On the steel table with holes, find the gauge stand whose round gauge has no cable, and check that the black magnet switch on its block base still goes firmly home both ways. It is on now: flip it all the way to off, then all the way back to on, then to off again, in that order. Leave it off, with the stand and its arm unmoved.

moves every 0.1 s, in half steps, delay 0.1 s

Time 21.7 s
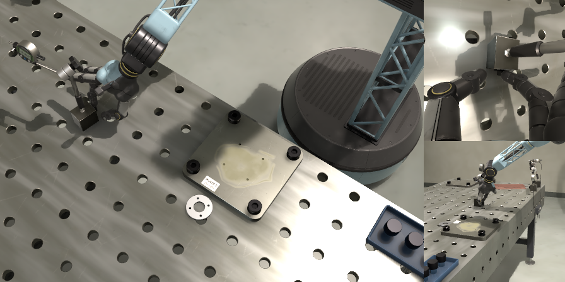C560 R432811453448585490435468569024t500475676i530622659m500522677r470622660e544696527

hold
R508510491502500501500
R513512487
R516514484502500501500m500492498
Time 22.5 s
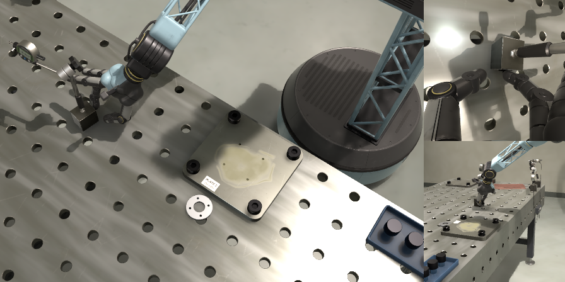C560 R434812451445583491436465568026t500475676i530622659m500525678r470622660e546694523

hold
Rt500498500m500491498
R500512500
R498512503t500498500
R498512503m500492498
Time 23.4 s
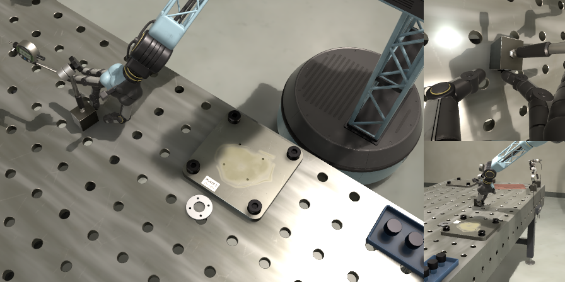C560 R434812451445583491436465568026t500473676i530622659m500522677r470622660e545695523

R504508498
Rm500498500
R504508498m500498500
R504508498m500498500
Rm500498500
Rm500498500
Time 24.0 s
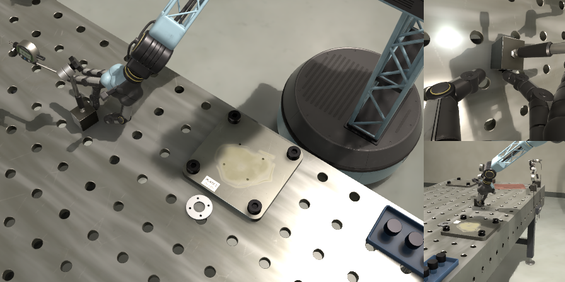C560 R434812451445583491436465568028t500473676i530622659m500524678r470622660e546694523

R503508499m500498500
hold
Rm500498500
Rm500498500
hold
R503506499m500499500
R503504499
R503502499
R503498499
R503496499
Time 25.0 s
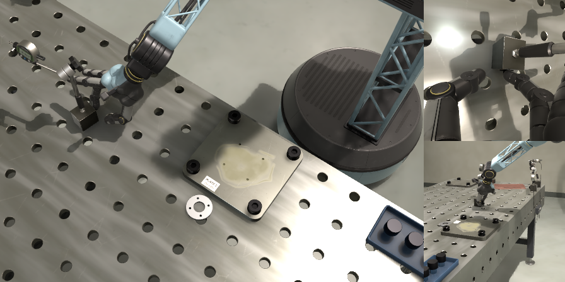C560 R434812450446583491435465568030t500473676i530622659m500526678r470622660e546694523

R503492499
R503490502
R504488508502500501500
R506488516m500501500
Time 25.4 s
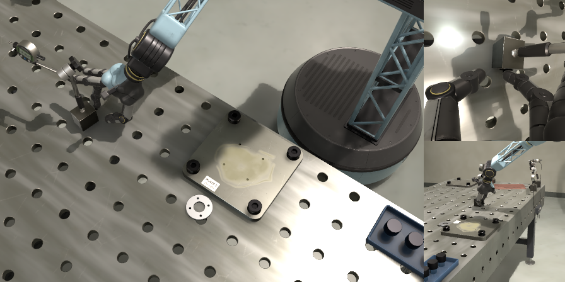C560 R435811451446583491435465568028t500473676i530622659m500524678r470622660e546692524

R515488520502500501500
R525484527t500499500m500502500e508456517
R545468537497498498500t500495500m500505500e514426529
R555450551492498497500t500492500m500508500e523400542
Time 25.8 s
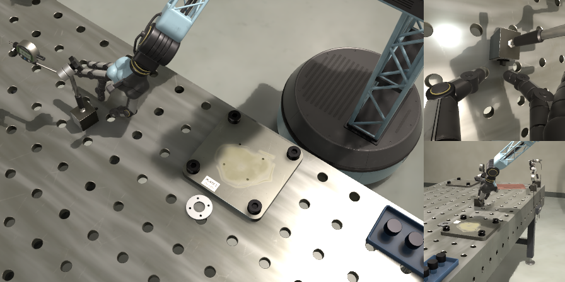C560 R439808455445583491435464568030t500472676i530622659m500526678r470622660e547686525

R562438558491498496500t500489500m500511500
R562440558491498496500t500488500m500511500
R549452545m500508500
R537466532
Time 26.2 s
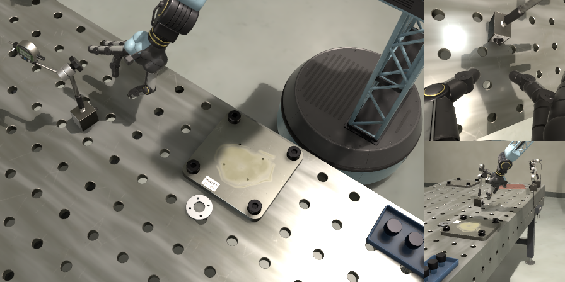C560 R451796467446583485434470569053t500461676i530622659m500537678r470622660e554664533

R519484515
Rt500499500
hold
hold
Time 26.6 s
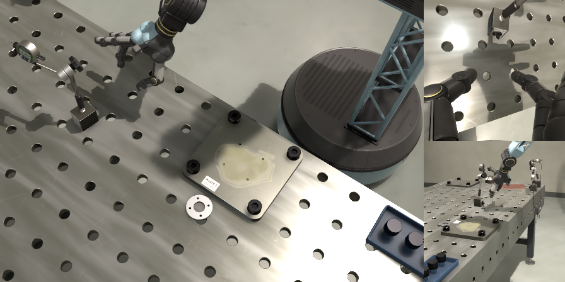C560 R455793470447583485434470569059t500458676i530622659m500540678r470622660e558657535

hold
hold
hold
hold
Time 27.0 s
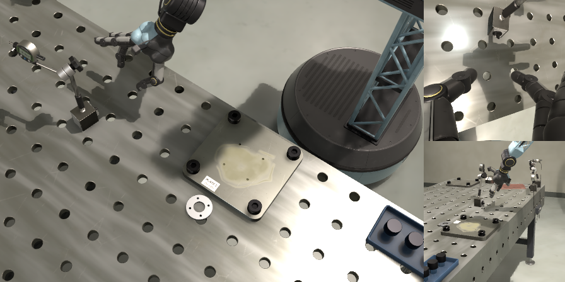C560 R455793470447583485434470569059t500458676i530622659m500540678r470622660e558657535

hold
hold
hold
hold
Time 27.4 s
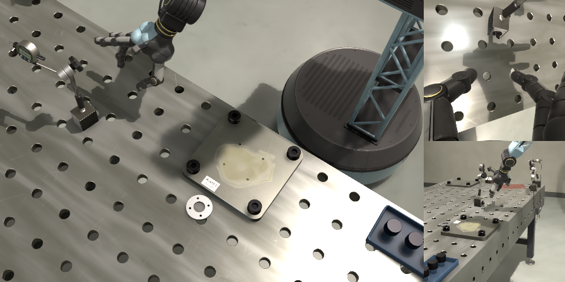C560 R455793469447583485434470569059t500458676i530622659m500540678r470622660e557657535

done
